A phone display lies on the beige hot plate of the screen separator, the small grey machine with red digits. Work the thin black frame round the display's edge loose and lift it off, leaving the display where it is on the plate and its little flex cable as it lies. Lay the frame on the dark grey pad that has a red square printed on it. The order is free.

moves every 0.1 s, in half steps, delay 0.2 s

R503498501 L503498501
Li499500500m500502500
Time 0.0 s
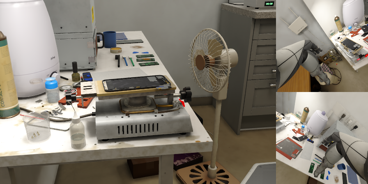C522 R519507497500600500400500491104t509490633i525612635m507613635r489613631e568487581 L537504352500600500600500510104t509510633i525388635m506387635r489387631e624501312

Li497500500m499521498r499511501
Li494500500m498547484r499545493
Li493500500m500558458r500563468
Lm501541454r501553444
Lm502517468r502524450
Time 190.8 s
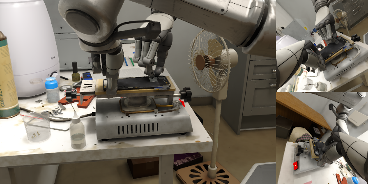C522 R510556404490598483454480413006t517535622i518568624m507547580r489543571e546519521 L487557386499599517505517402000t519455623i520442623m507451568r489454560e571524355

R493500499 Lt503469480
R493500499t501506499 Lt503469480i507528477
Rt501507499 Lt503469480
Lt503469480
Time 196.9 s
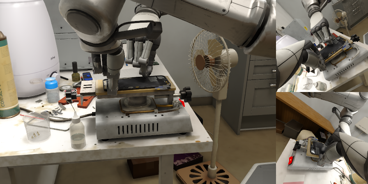C522 R506556404495598482477481405005t517536621i518568624m507547580r489543571e545513520 L488557385499599517505517402000t519455623i520442623m507451568r489454560e572524355

R519496503499470498500 Lt503469481
R520496504502470499500 Lt503469481
R517498503500476500500 Lt503469480
R510498502500488500500 Lt502469480
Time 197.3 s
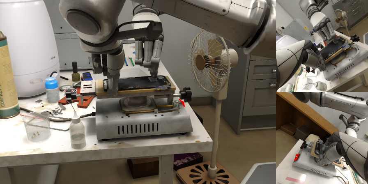C522 R510556404500598480499480402006t517536622i518568624m507547580r489543571e545512519 L488557385499599517505517402000t519455623i520442623m507451568r489454560e572524355

Lt502469481
Lt502469481
Lt502469481
Lt502469481
R503500503 Lt502469480i507529476
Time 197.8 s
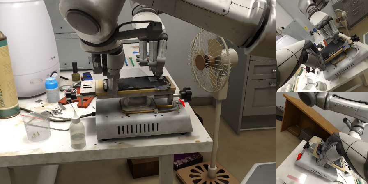C522 R511556404501598481507481402006t517535622i518568624m507547580r489543571e545513517 L488557385499599517505517402000t519455623i520442623m507451568r489454560e572524355

Lt502469480
R503502503 Lt502469481
Lt502469481
Lt502469481
R501498502 Lt502469481
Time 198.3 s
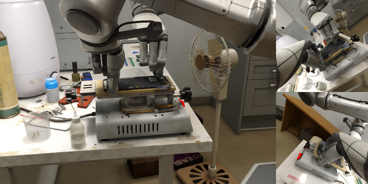C522 R512556404501598481507481402006t517536622i518568624m507547580r489543571e545513517 L488557385499599517505517402000t519455623i520442623m507451568r489454560e572524355

Rt500499500 Lt502469481
Lt502469481
R503498501 Lt502469481
R504498498 Lt502469481
R504498498 Lt502469481
R504498498 Lt502469481
R502498499 Lt502469481
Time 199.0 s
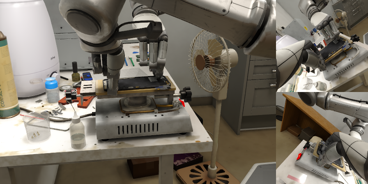C522 R512556404501598481507481402006t517535622i518568624m507547580r489543571e545513517 L488557385499599517505517402000t519455623i520442623m507451568r489454560e572524355

R501498497 Lt502469481
Rt500501500 Lt502469481
Lt502469481
Lt502469481
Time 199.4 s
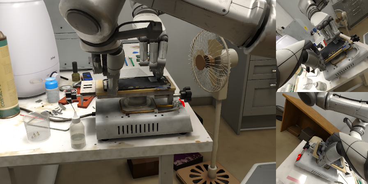C522 R512556403501598481507481402008t517533622i518568624m507547580r489543571e545513516 L488557385499599517505517402000t519455623i520442623m507451568r489454560e571524355

Rt501503500 Lt502469481
Lt502469481
Rt501504500 Lt502469481
R497500499 Lt502469481
R495500498 Lt502469481
R495500498t501504500 Lt502469481
R495500498 Lt502469481
R494500496t501505500 Lt502469481
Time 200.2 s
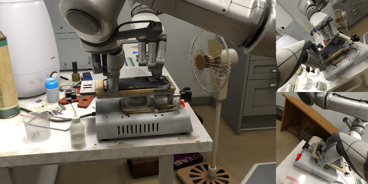C522 R511556403501598481507481402008t517534623i518568624m507547580r489543571e545513516 L488557385499599517505517402000t519455623i520442623m507451568r489454560e571524355

Lt502469481
R499500498t501505499 Lt502469481
Lt502469481
R501500497t501505499 Lt502469481
